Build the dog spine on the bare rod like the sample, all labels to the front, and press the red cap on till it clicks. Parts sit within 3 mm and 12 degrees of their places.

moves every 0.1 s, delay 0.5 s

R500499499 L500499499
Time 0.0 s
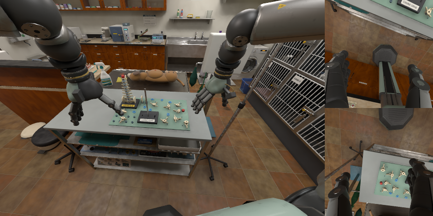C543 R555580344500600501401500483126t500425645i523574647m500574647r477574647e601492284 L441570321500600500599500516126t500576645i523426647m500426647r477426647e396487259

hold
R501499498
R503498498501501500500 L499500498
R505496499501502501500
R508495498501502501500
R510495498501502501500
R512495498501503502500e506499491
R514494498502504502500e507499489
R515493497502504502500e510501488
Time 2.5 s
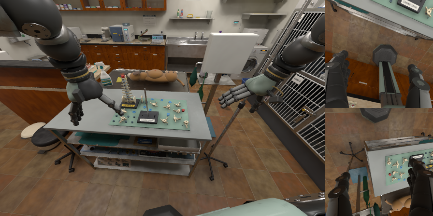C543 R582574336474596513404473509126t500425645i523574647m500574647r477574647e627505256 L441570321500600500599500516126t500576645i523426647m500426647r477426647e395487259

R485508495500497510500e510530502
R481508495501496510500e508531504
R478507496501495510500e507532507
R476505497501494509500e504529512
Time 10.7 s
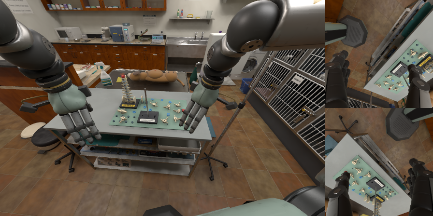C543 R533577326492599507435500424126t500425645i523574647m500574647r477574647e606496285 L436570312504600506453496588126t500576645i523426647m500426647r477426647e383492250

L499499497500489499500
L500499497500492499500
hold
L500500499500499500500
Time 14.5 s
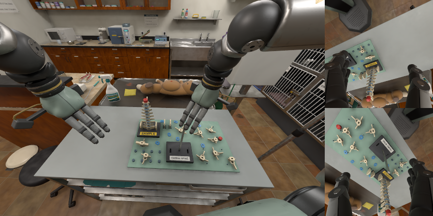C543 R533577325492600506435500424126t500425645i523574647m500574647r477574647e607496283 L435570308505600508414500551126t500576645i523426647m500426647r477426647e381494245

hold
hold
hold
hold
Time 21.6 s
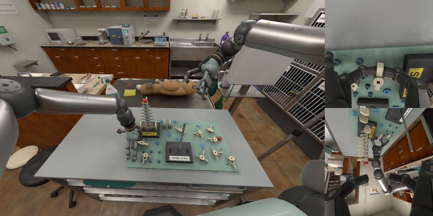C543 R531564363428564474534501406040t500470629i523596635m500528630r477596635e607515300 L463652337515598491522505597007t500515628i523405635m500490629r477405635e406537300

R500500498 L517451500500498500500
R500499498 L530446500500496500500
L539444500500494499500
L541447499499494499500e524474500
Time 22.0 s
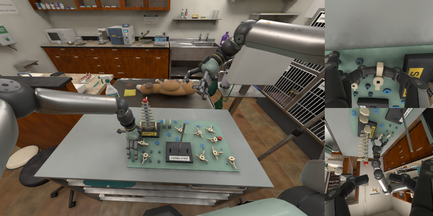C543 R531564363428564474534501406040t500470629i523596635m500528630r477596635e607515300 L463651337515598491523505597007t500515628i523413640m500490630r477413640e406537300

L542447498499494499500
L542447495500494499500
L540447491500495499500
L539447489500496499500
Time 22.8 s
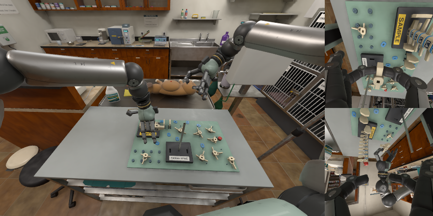C543 R532565363428564474534500406040t500470629i523596635m500528630r477596635e607515300 L489609336519598493509505599007t500515628i523419644m500490630r477419644e417516297

L522485483500501502500
L512503489500501501500
L504506495
hold
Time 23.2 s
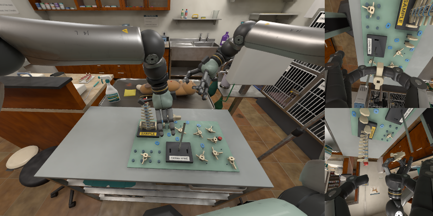C543 R531565363428564474535501406040t500470629i523596635m500528630r477596635e607515300 L507586331519598494504505600007t500515628i523419644m500490630r477419644e429505294

hold
hold
hold
hold
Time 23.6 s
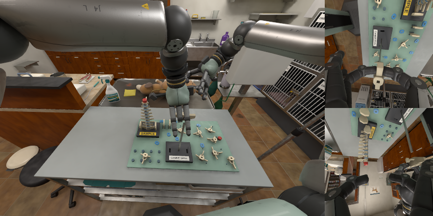C543 R531565364428564474534501406040t500470629i523596635m500528630r477596635e606515301 L517579324517598494505505600007t500515628i523419644m500490630r477419644e437500292

hold
L499500498
hold
hold
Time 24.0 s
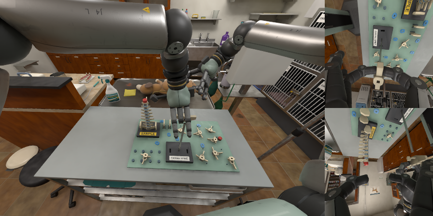C543 R531565363428564474534500406040t500470629i523596635m500528630r477596635e607515300 L518579324517598494505505600007t500515628i523419644m500490630r477419644e438500291

L499500498
R499499498 L498505499500500497500
L498510499500499495500
L498511500500499496500
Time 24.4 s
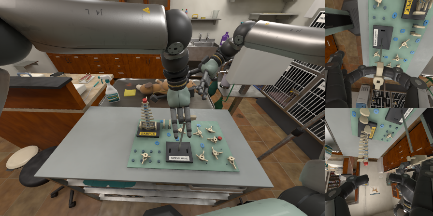C543 R531565364428564474534501406040t500470629i523596635m500528630r477596635e606515301 L518580323517598494505505600007t500515628i523419644m500490630r477419644e438501291

L498509499
L499508498
L500507498
L500505498
hold
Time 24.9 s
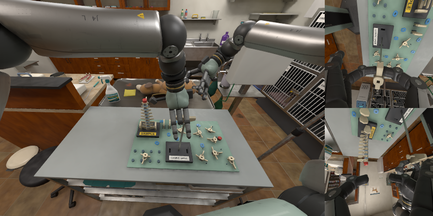C543 R531565364428564474534501406040t500470629i523596635m500528630r477596635e606515301 L518582323521598494505505600007t500515628i523419644m500490630r477419644e434503293

hold
L498499499
hold
hold
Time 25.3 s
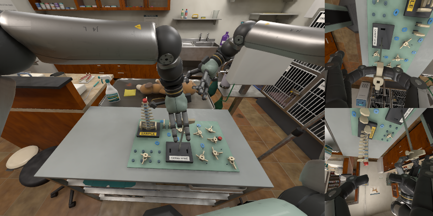C543 R531565363428564474534501406040t500470629i523596635m500528630r477596635e607515300 L518586323522597494505505600007t500515628i523419644m500490630r477419644e433506295

L499513498500500498500t500496498i500501500m500508496r500501500
L499529499500500496500m500507496
L498543500500500493500i500502500r500502500
L498550499500500492500t500497498i500502501m500506497r500502501
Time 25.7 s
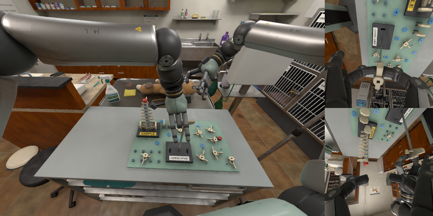C543 R531565363428564474534501406040t500470629i523596635m500528630r477596635e606515301 L518587323522597494505505600007t500515628i523419644m500490630r477419644e433506295

L499551499500499494500
L499551499e501530511
L499551499
L499552499
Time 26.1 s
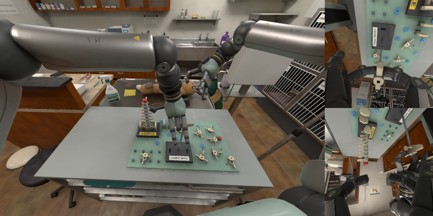C543 R531565364428564474534501406040t500470629i523596635m500528630r477596635e606515301 L518593324525597494505505600007t500515628i523420644m500490630r477420644e431510298

L499551499
L499550499
L499541499
L499532499t500498499m500504498
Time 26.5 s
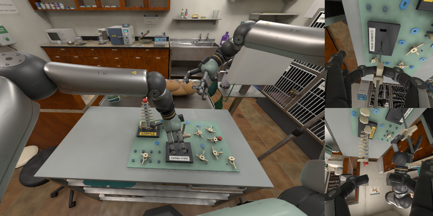C543 R531565363428564474534500406040t500470629i523596635m500528630r477596635e607515300 L518615323532594493505506600007t500515628i523422645m500490630r477422645e427525303

L499515499t500499500m500502500
L499503499t500501500m500499500
L499499499
hold
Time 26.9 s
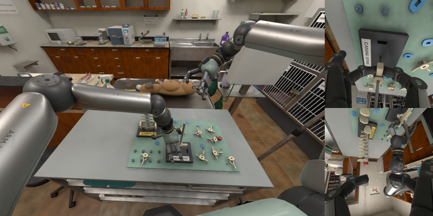C543 R531565363428564474534501406040t500470629i523596635m500528630r477596635e607515300 L518638324532594493505505600007t500515628i523422645m500490630r477422645e429539307

Lt500501500m500499500
L499499499t500504500m500497500
Lt500507500i500492496m500493500r500492496
Lt500505500i500486492r500486492
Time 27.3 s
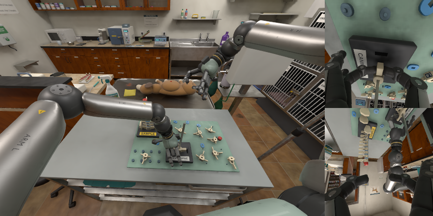C543 R531565363428564474534501406040t500470629i523596635m500528630r477596635e607515300 L518647324532594494505505600009t500516629i523422645m500489631r477422645e430545308

Lt500502500i500481488r500481488
Li500483489m500498500r500483489
hold
Li500493494r500493494
hold
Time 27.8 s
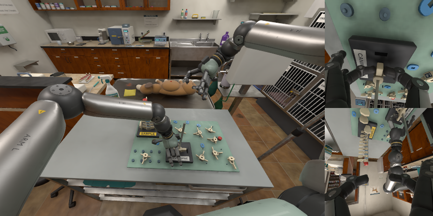C543 R531565363428564474534501406040t500470629i523596635m500528630r477596635e606515300 L518647324532594494505505600013t500518629i523422645m500487631r477422645e430545308

Li500497498
Lr500498498
hold
L497497499
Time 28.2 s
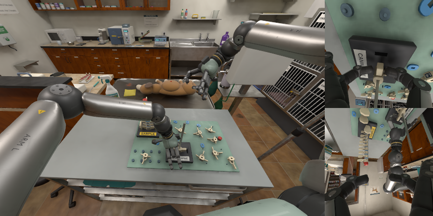C543 R531565363428564474534501406040t500470629i523596635m500528630r477596635e607515300 L518647324532594494505505600022t500521628i523401633m500481631r477401633e430545308

L487489499e490489498
L476480500500498500500
L464479501500485502500
L458484502500472504500t500502501m500498500
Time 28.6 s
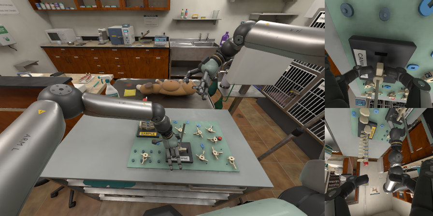C543 R531565363428564474534501406040t500470629i523596635m500528630r477596635e607515300 L518647324532594494505505600022t500521629i523397629m500481631r477398629e430545308

L462490505499463505500t500505501m500495500
L470496509498458505500t500508501m500492500e487498495
L478498512498456505500t500507500
L484497515497457505500
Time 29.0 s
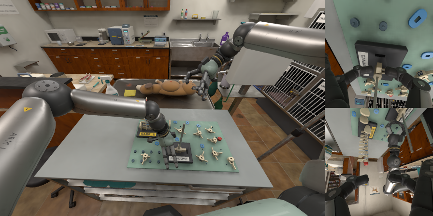C543 R531566363428564474534501406040t500470629i523596635m500528630r477596635e606515300 L511642324532595495500505600022t500521629i523397629m500481631r477398629e424542306

L487496517496456504500
L490497517496456503500
L492498515497457502500e516503505
L495500512499459501500e517503505
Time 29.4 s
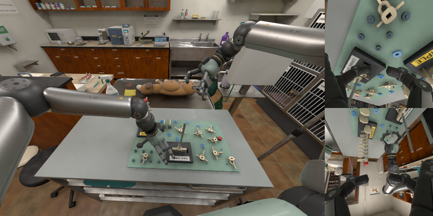C543 R532565363428564474534501406040t500470629i523596635m500528630r477596635e607515301 L496638328524597510445505584031t500525629i523397629m500476631r477398629e413538303

L498501508501465501500
L501502504502471501500
L503506500504471501500e523498504
L505510498505470501500e531493504
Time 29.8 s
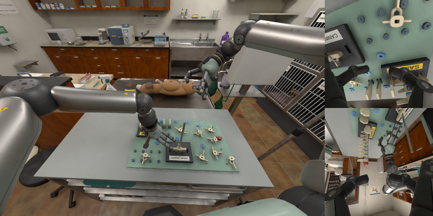C543 R531565363428564474534501406040t500470629i523596635m500528630r477596635e607515300 L490637336510598516405504532038t500529629i523397629m500473631r477398629e416539304

L504516498504477501500e529496503
L502520498502487501500e520507503
L500514499501494501500e510509502
L499504499501498500500e504505501
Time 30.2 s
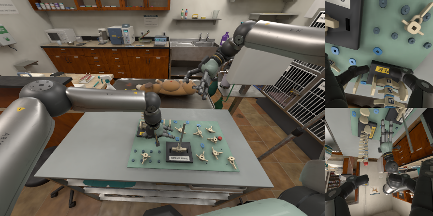C543 R531565363428564474534501406040t500470629i523596635m500528630r477596635e607515300 L490638340500598519402503482038t500529629i523397629m500473631r477398629e423542306

Le500501500
hold
L499501498
L500508498500501500500
